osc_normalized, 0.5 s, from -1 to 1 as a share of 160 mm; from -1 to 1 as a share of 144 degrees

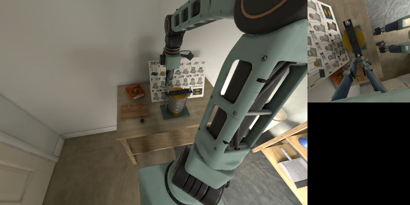R 464 -41 269, 0 0 -100, -100 4 0, 17. Base. Head -10 50. Camera -5 121 692, 63 -11 -77, -17 -98 0

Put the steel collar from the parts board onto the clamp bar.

[-0.006, -0.038, -0.128, 0.002, -0.001, 0.017, 0.87, 0.000, 0.000, 0.000, 0.000, 0.000]
